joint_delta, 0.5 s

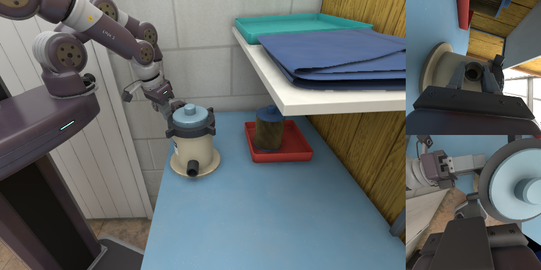R joints -67 45 22 64 0 34 -2, 280 326 984, 10 24 -97, 93 -37 0, 0. L joints 75 59 50 72 -99 -86 -87, 343 398 920, 91 -40 -7, 10 4 99, 38. Torso joints 788. Base. Camera 671 -225 1333, -36 75 -55, 92 40 -6

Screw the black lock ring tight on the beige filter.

R503439515549504483494500 L500500508505507497490530 B500500500
